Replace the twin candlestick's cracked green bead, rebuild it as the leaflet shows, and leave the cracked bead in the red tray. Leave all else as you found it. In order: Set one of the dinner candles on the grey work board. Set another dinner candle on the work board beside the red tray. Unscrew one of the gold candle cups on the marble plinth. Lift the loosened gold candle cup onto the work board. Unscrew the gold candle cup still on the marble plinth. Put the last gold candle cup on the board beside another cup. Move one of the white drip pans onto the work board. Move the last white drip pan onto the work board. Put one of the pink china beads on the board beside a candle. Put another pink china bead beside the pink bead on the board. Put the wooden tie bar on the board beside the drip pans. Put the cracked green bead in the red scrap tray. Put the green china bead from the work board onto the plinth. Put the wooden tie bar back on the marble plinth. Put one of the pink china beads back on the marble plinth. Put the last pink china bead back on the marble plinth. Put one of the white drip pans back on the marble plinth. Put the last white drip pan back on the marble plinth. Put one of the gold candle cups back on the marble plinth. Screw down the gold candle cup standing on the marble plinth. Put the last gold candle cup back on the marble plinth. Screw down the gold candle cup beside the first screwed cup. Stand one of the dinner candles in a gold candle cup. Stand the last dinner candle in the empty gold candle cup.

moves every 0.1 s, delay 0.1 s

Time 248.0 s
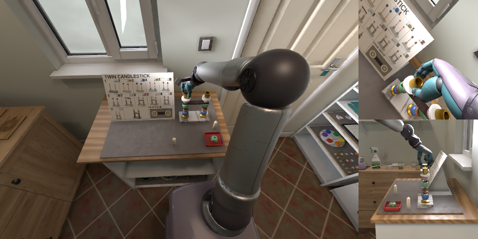C552 R510633397501600499468501595022t513528624i524566625m506564624r490543556l478542551e539537297 E496552

R499500499501542501500
R499500499501544500500t506517495
R499500499501547499500
R499499499501551499500
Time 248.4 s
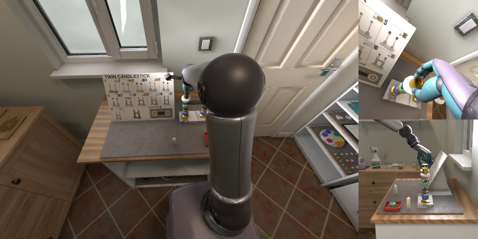C552 R510633397500600499517501599022t514528624i524566625m506564624r490543556l478542551e520537293 E496552

R500499500501558499500
R500499500501565499500
R500499501501569499500
R500499501501571499500
